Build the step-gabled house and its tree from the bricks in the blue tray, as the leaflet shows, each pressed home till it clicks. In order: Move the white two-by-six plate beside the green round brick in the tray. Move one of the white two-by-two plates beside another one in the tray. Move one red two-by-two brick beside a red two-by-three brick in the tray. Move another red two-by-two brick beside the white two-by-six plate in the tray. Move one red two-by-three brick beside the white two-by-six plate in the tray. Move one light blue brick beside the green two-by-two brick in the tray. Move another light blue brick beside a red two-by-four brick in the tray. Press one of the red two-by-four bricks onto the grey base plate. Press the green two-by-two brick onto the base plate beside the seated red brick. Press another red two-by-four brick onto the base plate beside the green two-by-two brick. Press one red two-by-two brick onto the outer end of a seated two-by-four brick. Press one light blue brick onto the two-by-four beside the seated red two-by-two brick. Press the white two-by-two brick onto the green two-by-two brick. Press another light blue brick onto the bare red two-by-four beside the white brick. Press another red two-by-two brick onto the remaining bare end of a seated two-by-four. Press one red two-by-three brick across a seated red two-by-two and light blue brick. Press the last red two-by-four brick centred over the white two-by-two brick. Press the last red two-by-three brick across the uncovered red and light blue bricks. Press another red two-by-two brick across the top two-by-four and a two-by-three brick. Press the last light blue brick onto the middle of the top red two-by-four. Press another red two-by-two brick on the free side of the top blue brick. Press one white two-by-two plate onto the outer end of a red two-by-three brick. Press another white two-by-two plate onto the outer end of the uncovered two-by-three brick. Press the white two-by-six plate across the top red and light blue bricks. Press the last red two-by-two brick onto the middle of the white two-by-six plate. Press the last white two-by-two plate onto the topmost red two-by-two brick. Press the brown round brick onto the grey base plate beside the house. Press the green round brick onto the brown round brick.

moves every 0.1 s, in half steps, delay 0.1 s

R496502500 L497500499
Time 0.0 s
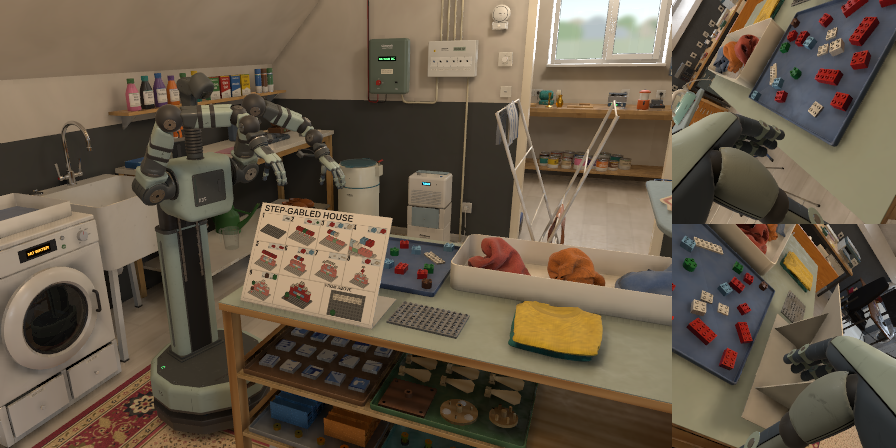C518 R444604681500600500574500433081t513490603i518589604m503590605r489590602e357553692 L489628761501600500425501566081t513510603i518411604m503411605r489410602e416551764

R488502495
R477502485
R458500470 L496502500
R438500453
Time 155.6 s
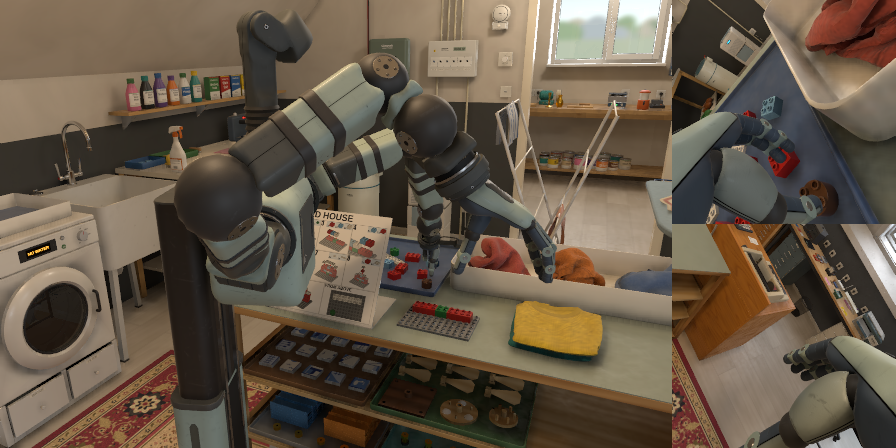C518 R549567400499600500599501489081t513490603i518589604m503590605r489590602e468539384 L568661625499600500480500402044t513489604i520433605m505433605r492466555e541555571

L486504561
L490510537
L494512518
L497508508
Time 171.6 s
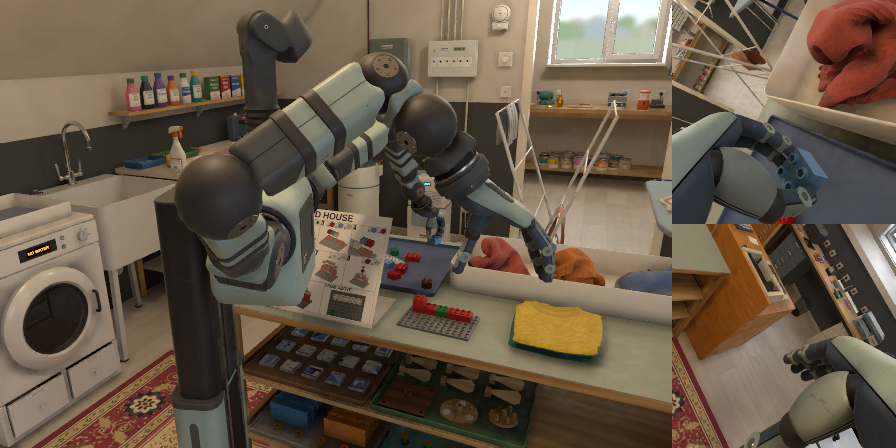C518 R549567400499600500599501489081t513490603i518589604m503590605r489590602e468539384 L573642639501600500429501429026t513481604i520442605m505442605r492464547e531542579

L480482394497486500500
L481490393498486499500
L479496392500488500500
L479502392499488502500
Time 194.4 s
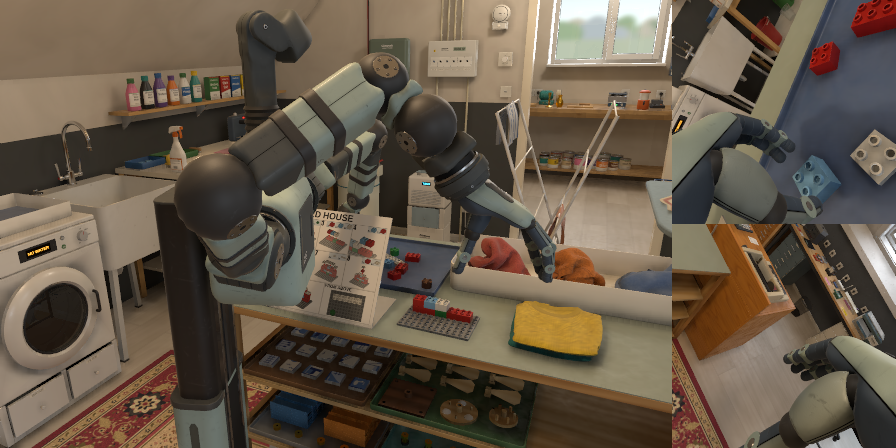C518 R549567400499600500599501489081t513490603i518589604m503590605r489590602e468539384 L493666657500600500562500421044t513489604i520432606m505433605r492466555e520559606

L500526500
L498516499
L498508499
hold
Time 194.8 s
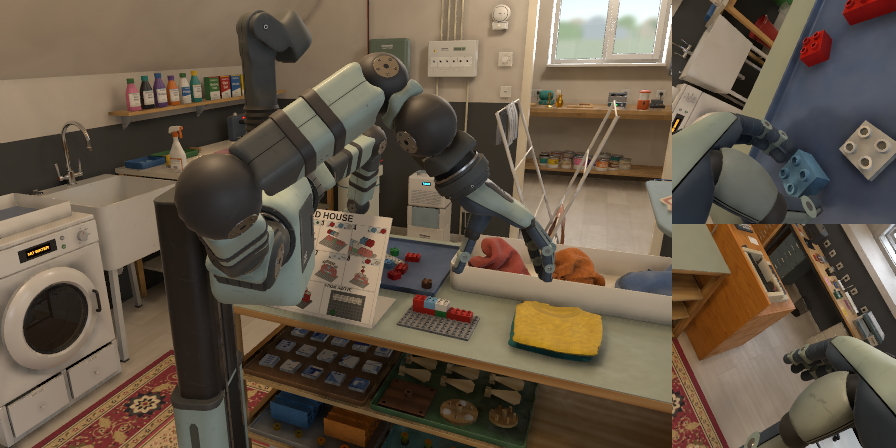C518 R549567400499600500599501489081t513490603i518589604m503590605r489590602e468539384 L493670657500600500562500421044t513489604i520432606m505433605r492466555e520562607

hold
Lt500498500i500502500m500502500
Lt500495500i500505500m500505500
Lt500495500i500505500
Lt500495500i500506500m500505500
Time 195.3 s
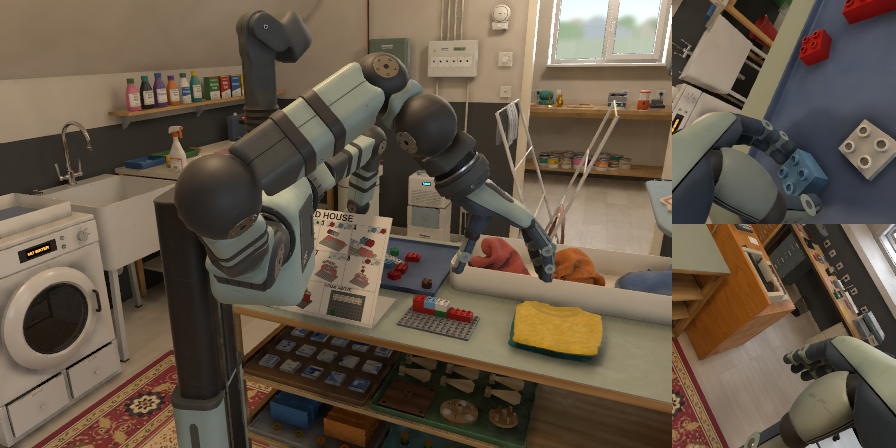C518 R549567400499600500599501489081t513490603i518589604m503590605r489590602e468539384 L493670657500600500562500421037t513486604i520436606m505436605r492466555e520562607

Lt500496500i500506500m500505500
Lt500496500i500506500m500505500
Lt500496500i500506500m500505500
Lt500501500i500501500m500505500
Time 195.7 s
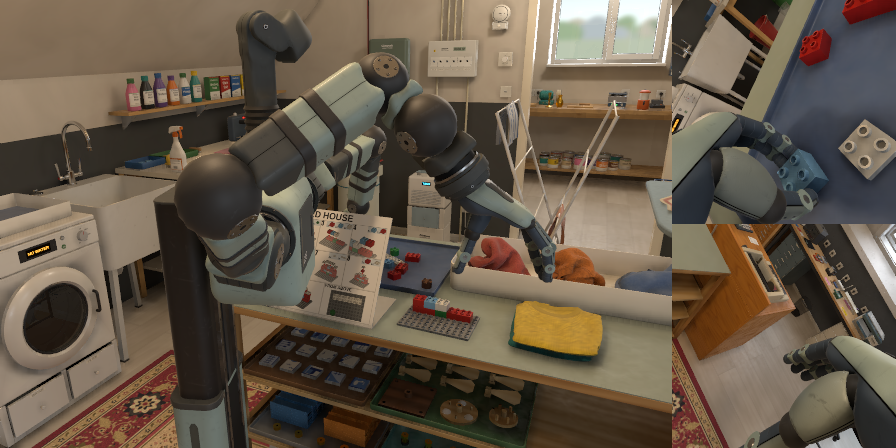C518 R549567400499600500599501489081t513490603i518589604m503590605r489590602e468539384 L493670657500600500562500421029t513483605i521442606m505441605r492466555e520562607

Lt500494499i499504499m500502499
Lt501486497i499507498m500504498r500500498
Lt502479495i499509497m500506497
Lm500507497r500500497
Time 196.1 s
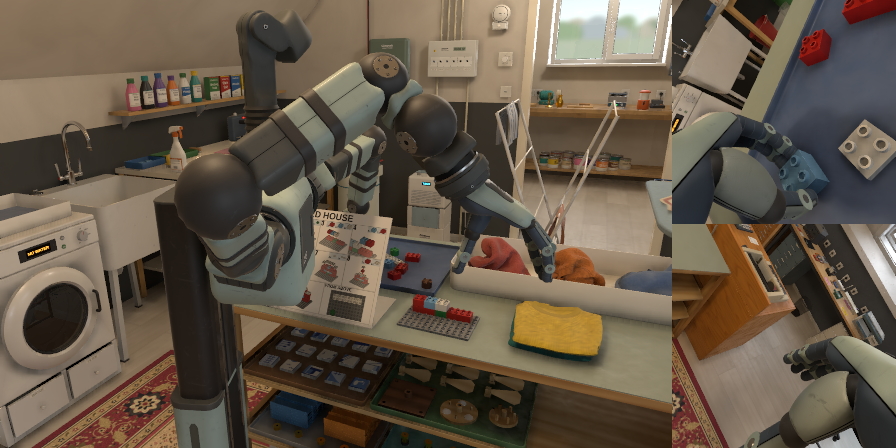C518 R549567400499600500599501489081t513490603i518589604m503590605r489590602e468539384 L493670657500600500562500421027t512482604i520443605m505442605r492466554e520562607

Lt502480495i498510497m499509497
Lt502481495r500500498
Lr500500498
L498500499
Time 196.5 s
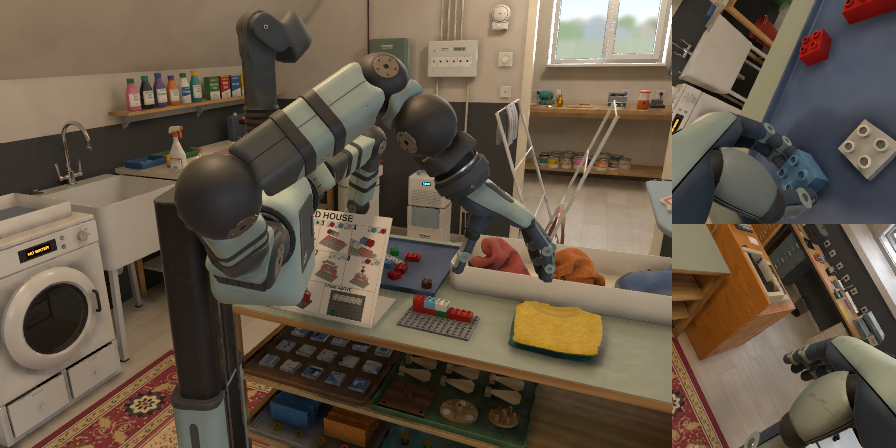C518 R549567400499600500599501489081t513490603i518589604m503590605r489590602e468539384 L493670657500600500562500421026t513482604i520443605m505443605r492466551e520562607

L498490499r500500498
L500478500
L508458499498506499500r500500498
L521444495498512499500
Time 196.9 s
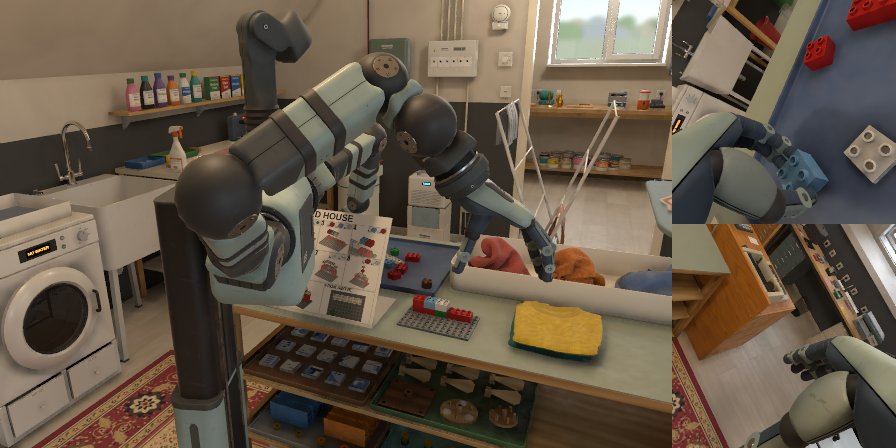C518 R549567400499600500599501489081t513490603i518589604m503590605r489590602e468539384 L494665657500600500560500420026t513482604i519443605m505443605r492466549e520558605

L550444489500518500500
L577454482500522500500t501481495r500499499
L594468476500524500500
L599482472500524500500
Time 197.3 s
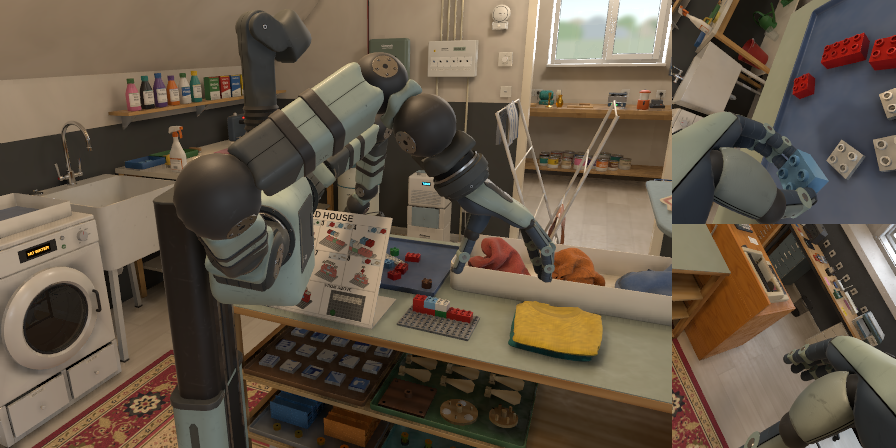C518 R549567400499600500599501489081t513490603i518589604m503590605r489590602e468539384 L509655654500600500547500412026t512482604i519443605m505443605r492466548e525548595

L598494467500524500500
L597500461500526500500r500499499
L594502454501526498500e532496445
L593502449500524497500e531498443
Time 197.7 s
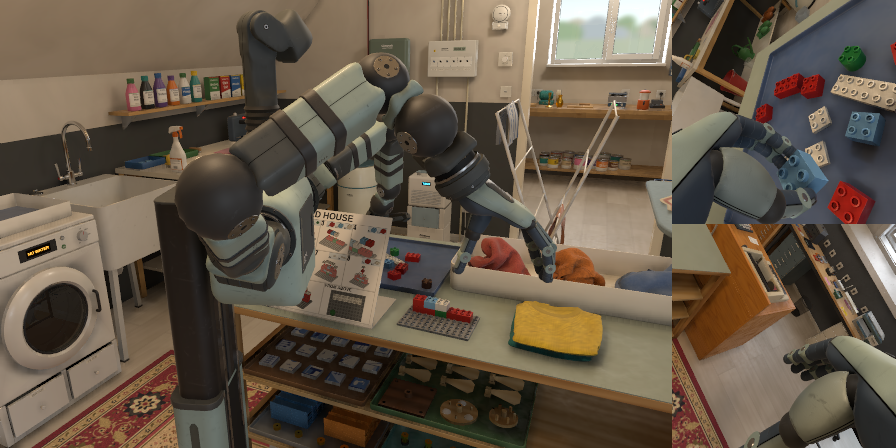C518 R549567400499600500599501489081t513490603i518589604m503590605r489590602e468539384 L531653645500600500530500405026t512482604i519443605m505443605r492465547e532547585

L588502443498524499500
L584502437500524500500
L578502433500524500500
L574502428500524497500
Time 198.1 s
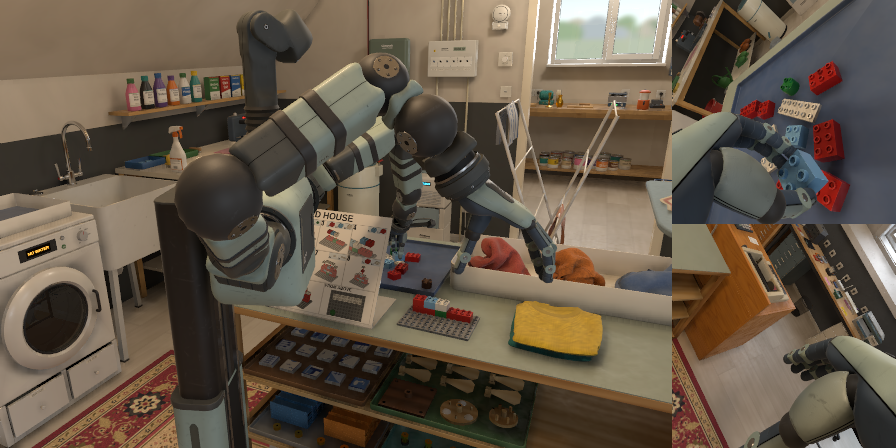C518 R549567400499600500599501489081t513490603i518589604m503590605r489590602e468539384 L550653632500600500512500401026t512482604i519443605m505443605r492464547e537548573

L569502421500526497500
L562502417500526500500
L554502411500524500500
L549502407498524499500
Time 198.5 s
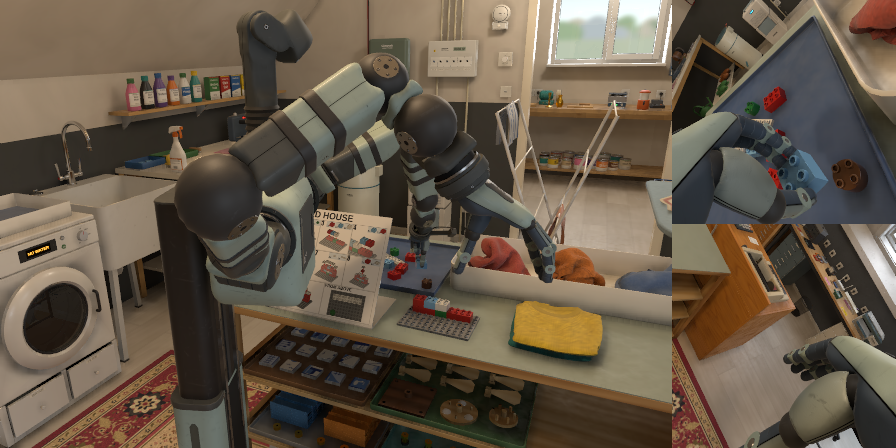C518 R549567399499600500599501489081t513490603i518589604m503590605r489590602e468539384 L564653614501600500494500400026t512482604i519443605m505443605r492464547e540547560

L543502406498524499500
L537502404500524500500
L531502402500524500500
L527502401498524499500
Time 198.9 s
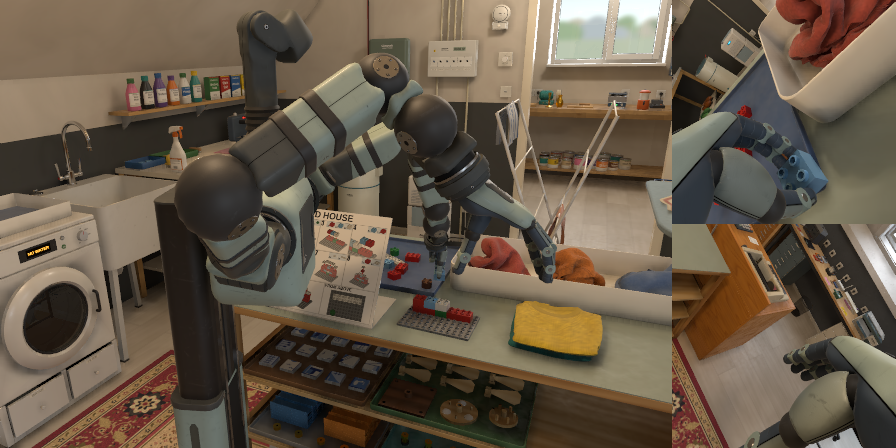C518 R549567399499600500599501489081t513490603i518589604m503590605r489590602e468539384 L572653592501600500476500403026t512482604i519443605m505443605r492464547e540546546

L522504405500524497500
L515506414498522499500
L509510430500518500500
L506516447500512500500
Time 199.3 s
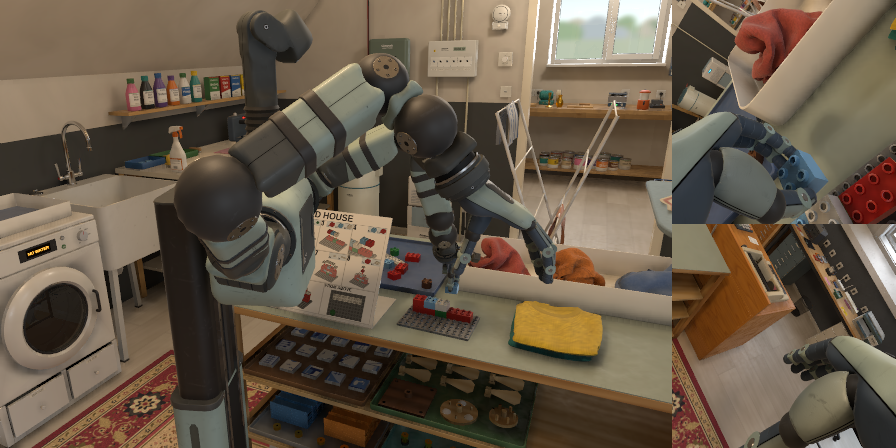C518 R549567399499600500599501489081t513490603i518589604m503590605r489590602e468539384 L576654573502600500460500408026t512482604i519443605m505443605r492464547e538546535

L502520470498508499500
L501520488498506499500
L498514499
hold
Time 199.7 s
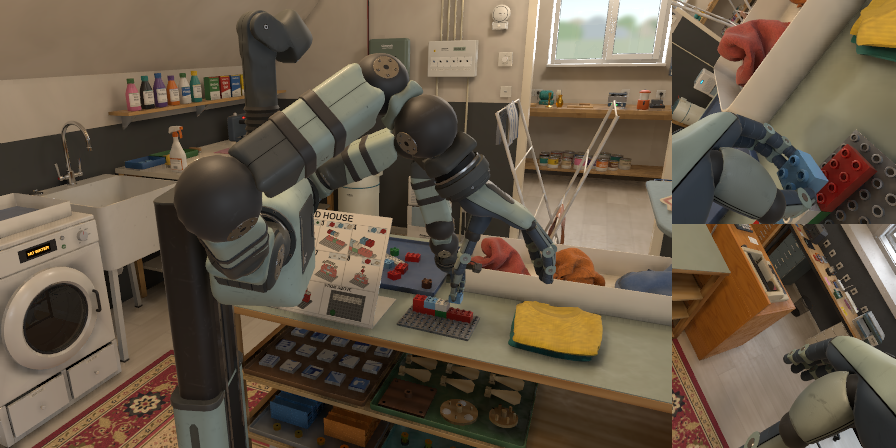C518 R549567399499600500599501489081t513490603i518589604m503590605r489590602e468539384 L577658569502600499456500410026t512482604i519443605m505443605r492464547e539549532

hold
hold
hold
hold
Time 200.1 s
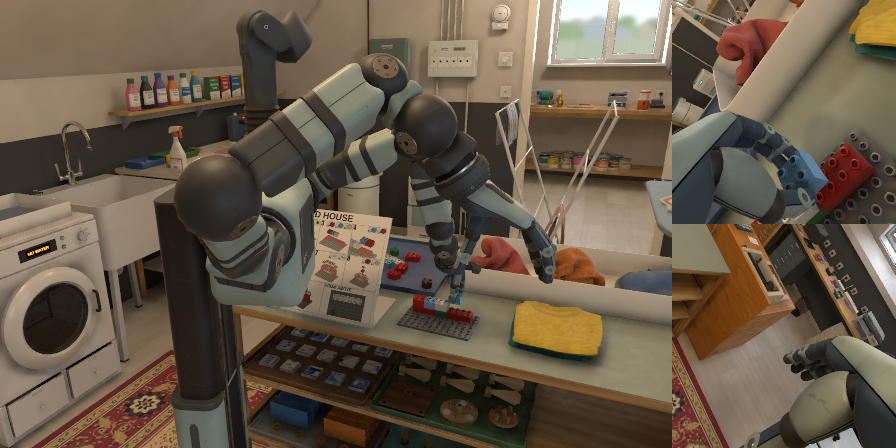C518 R549567399499600500599501489081t513490603i518589604m503590605r489590602e468539384 L577658569502600499456500410026t512482604i519443605m505443605r492464547e539549532

L499502504
hold
L499502504
hold
hold
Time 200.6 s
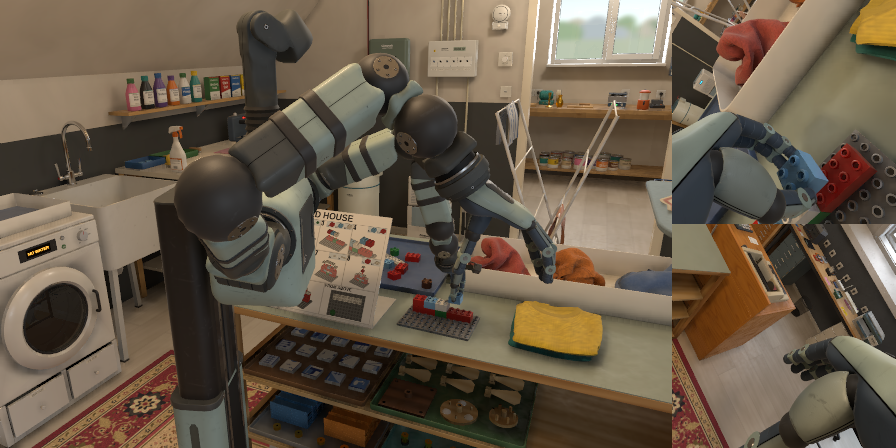C518 R549567399499600500599501489081t513490603i518589604m503590605r489590602e468539384 L577658569502600499456500410026t512482604i519443605m505443605r492464547e539549533

hold
L497506500500502503500
L496514499502502504500
L496520499
L497522500
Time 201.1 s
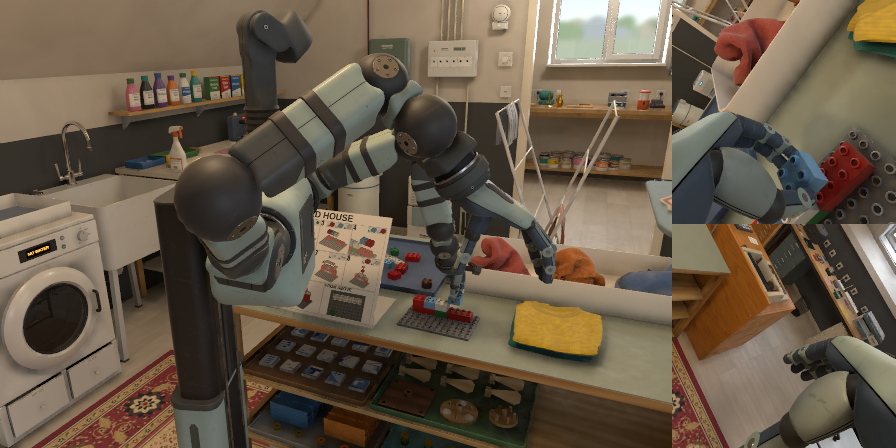C518 R549567399499600500599501489081t513490603i518589604m503590605r489590602e468539384 L576659569500600500455500411026t512482604i519443605m505443605r492464547e540551532

L499518502
L498514503
L498512503
L496514502
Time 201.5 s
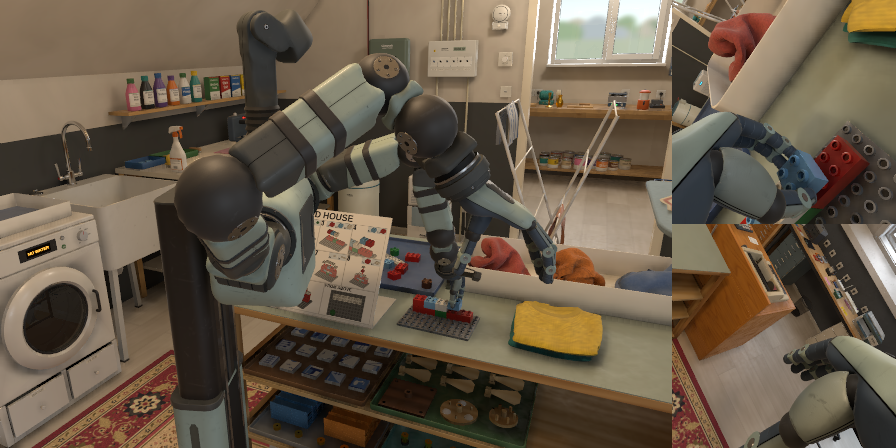C518 R549567399499600500599501489081t513490603i518589604m503590605r489590602e468539384 L576663569500600500455500410026t512482604i519443605m505443605r492464547e541553532

hold
L499504502
hold
hold
L499510502t502473491i499514496m500512496
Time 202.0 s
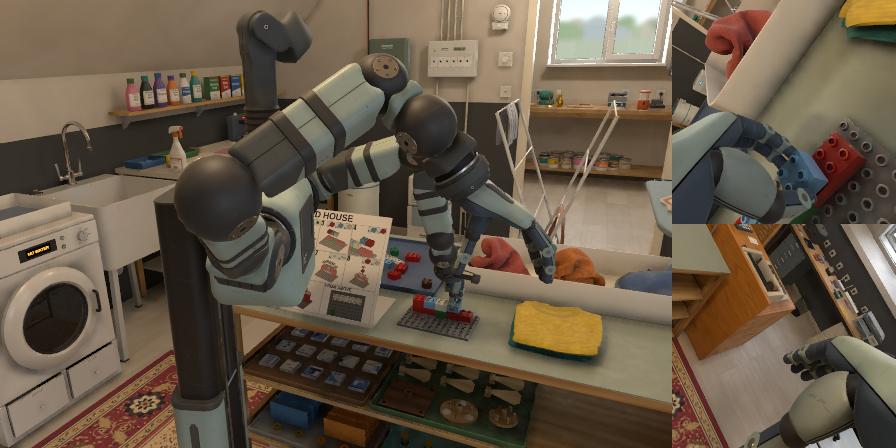C518 R549567399499600500599501489081t513490603i518589604m503590605r489590602e468539384 L576664569500600500455500411026t512482604i519443605m505443605r492464547e541554532

L499516502t502471490i499515496m500513495
L497520500t502470489
L497522500r499499500
hold
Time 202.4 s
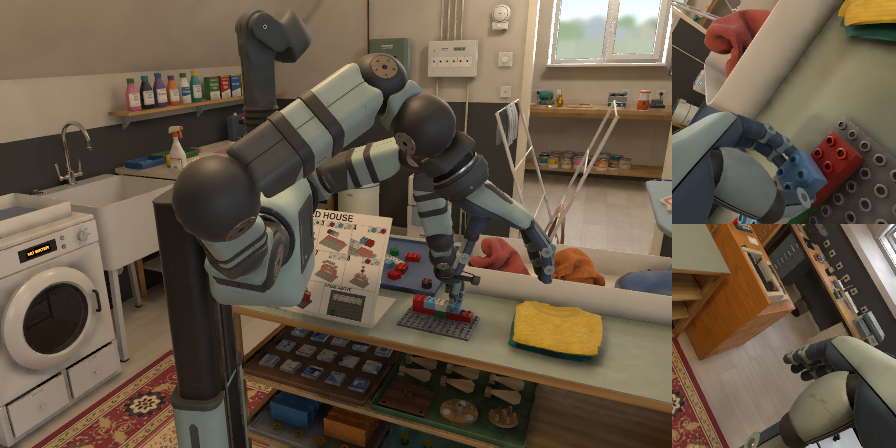C518 R549567399499600500599501489081t513490603i518589604m503590605r489590602e468539384 L576665569501600501456501410025t512481604i520443605m505443605r492464547e542556532

L497516500499502502500
L499510502
L499504502
L499504502
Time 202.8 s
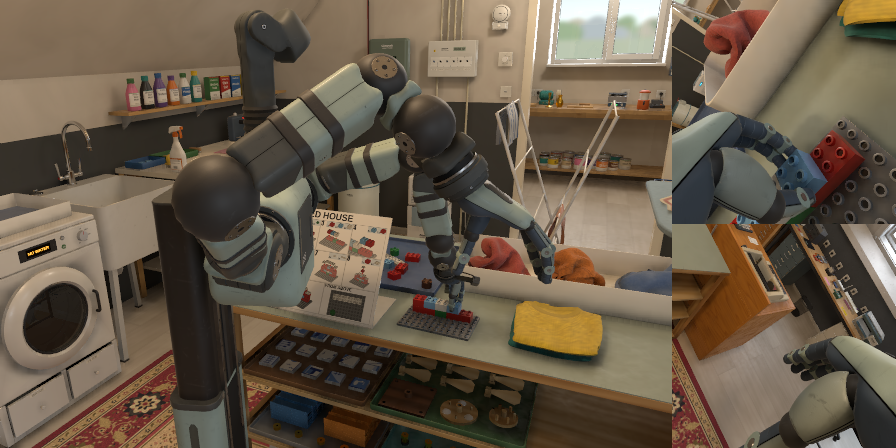C518 R549567399499600500599501489081t513490603i518589604m503590605r489590602e468539384 L576665569501600500455501411026t512481604i520443605m505443605r491463547e541555532

hold
hold
L496504502t502477493i498511497m500510497
L498504503t501492499i499504499m500504499
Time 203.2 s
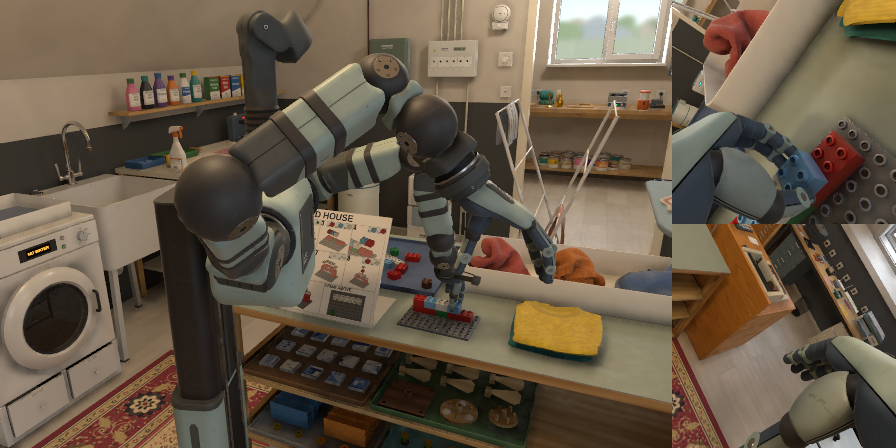C518 R549567399499600500599501489081t513490603i518589604m503590605r489590602e468539384 L576665569501600500455501411026t512481604i520443606m505443605r491463547e541555532

L498502503t500501500i501500500m499500500
Li500499500m500499500
L499500502t500500499i500499500
L497498500t500500499i500499500m500499500
L497490500t500502500i500497500m500497500
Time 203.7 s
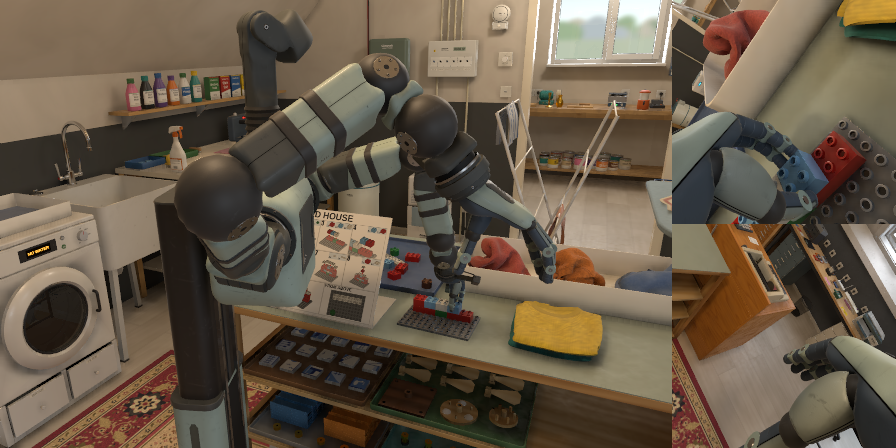C518 R549567399499600500599501489081t513490603i518589604m503590605r489590602e468539384 L577664569500600500455500411030t512484604i520441606m505441605r491463547e541554532

L498478503t500505500i500493499m500493499r500501502
L501456508500502500500t500506501i500491500m500491500r501502505e481458499
L504440518500506500500t501504500m500494500r501502505e475444504
L509432539498508499500i499497500r500502505e474438523
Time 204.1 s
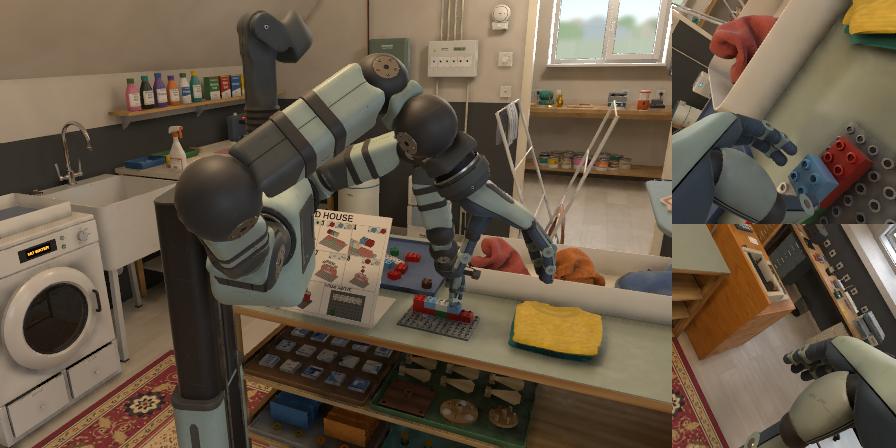C518 R549567399499600500599501489081t513490603i518589604m503590605r489590602e468539384 L577657570500600500454501411042t512489604i521434605m505434605r491465550e538547532

L510434564498510499500t501500500r500501504e477442545
L508446585500510500500
L499460598499510502500
L485474600499512502500r500500501
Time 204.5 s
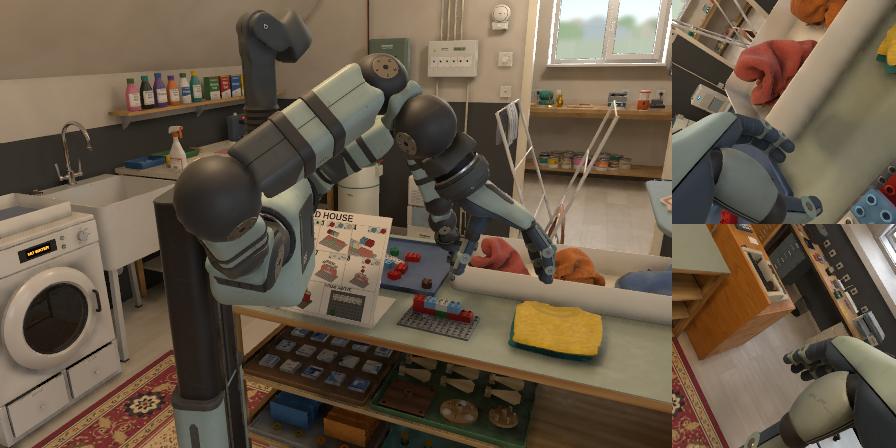C518 R549567399499600500599501489081t513490603i518589604m503590605r489590602e468539384 L579644584500600500447500415044t513489604i520432605m505432605r492466555e534537544

L470484599500512500500
L456490596501510498500
L445494591498510499500
L437498585498512499500
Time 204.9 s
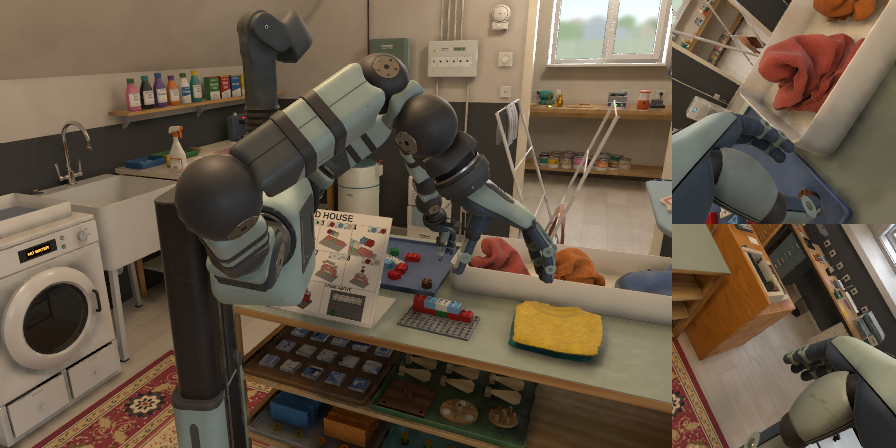C518 R549567399499600500599501489081t513490603i518589604m503590605r489590602e468539384 L572640605500600500441500420044t513489604i520432605m505432605r492467555e531533562

L429502582500512500500
L424506576500510500500
L421510572500510500500
L419514568500512500500
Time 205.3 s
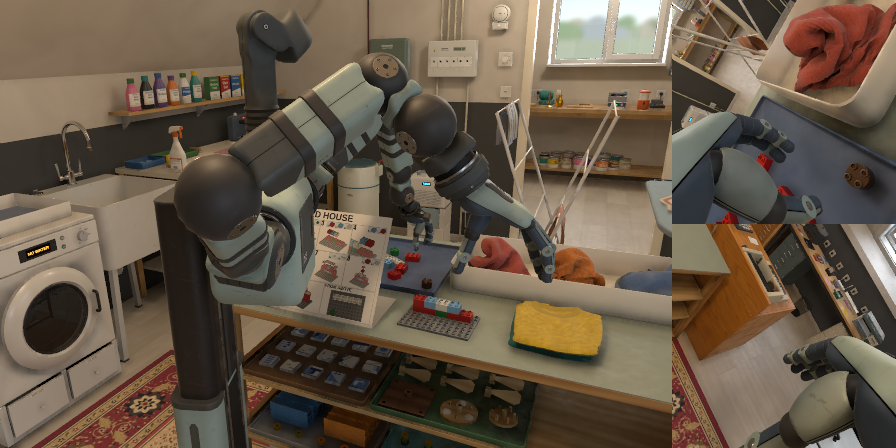C518 R549567400499600500599501489081t513490603i518589604m503590605r489590602e468539384 L556641623500600500434500425044t513489604i520432605m505432605r492467555e523532580

L414520564500512500500
L415528560500510500500
L419538555500510500500
L430550546500510500500
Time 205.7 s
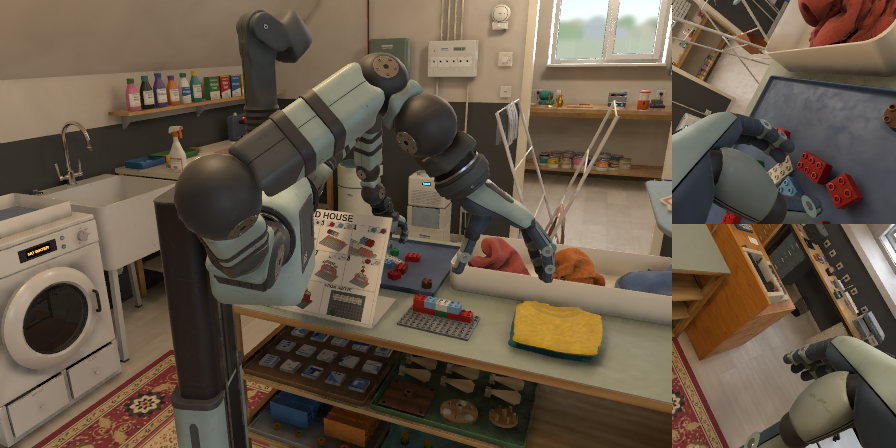C518 R549567400499600500599501489081t513490603i518589604m503590605r489590602e468539384 L539645636500600500428500430044t513489604i520432605m505432605r492467555e513536597

L440560536500510500500
L458560524500508500500
L476554512501506498500
L489542505501506498500
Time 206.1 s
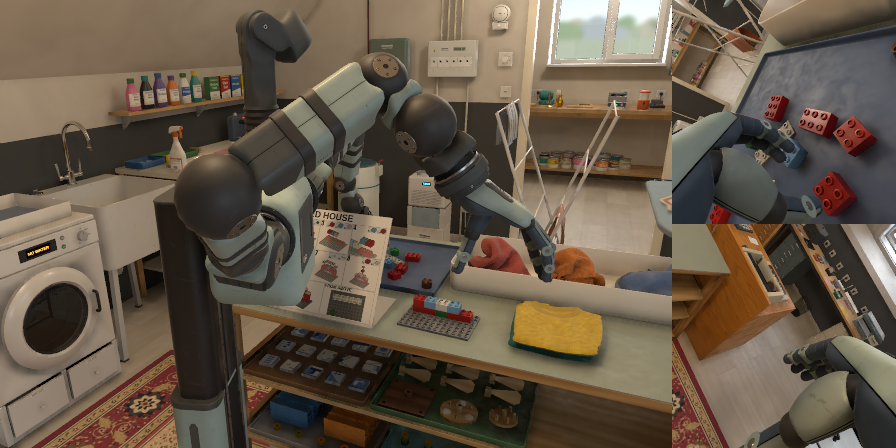C518 R549567400499600500599501489081t513490603i518589604m503590605r489590602e468539384 L528658643500600499424499435044t513489604i520432605m505432605r492467555e508548609

L494530501
L496516499
hold
L498500499
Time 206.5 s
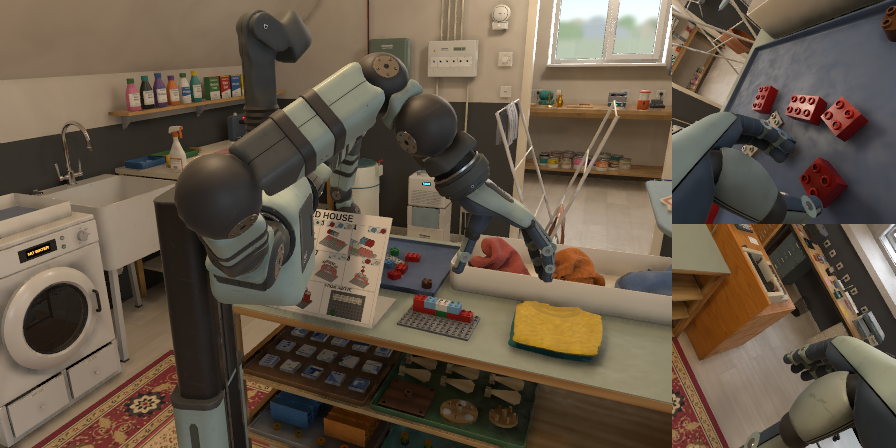C518 R549567400499600500599501489081t513490603i518589604m503590605r489590602e468539384 L527663644500600500422500437044t513489604i520432605m505432605r492467555e507551611

hold
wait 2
L500502497
L498502496
L498500496
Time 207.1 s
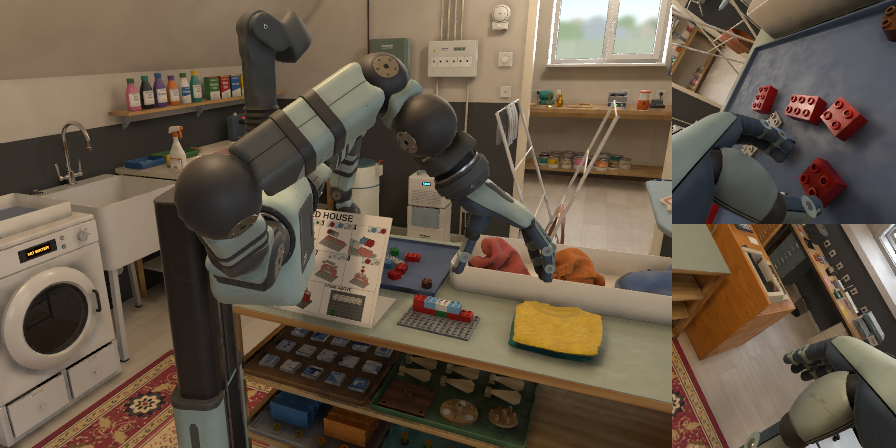C518 R549567400499600500599501489081t513490603i518589604m503590605r489590602e468539384 L527663643500600500422500437044t513489604i520432605m505432605r492467555e507551611

hold
hold
hold
L497508500
L497514500502498501500
